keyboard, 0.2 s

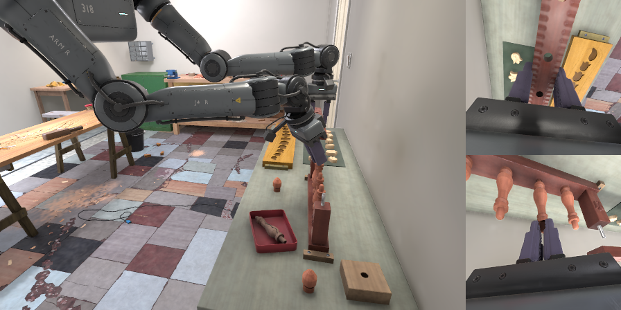R 221 288 661, 46 88 13, -28 0 96, 9. L 291 253 920, -1 100 0, -97 -1 24, 35. Base. Camera 1123, -1 38 92, 100 3 0

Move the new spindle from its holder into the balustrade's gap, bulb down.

R> f9 x9 L> x34
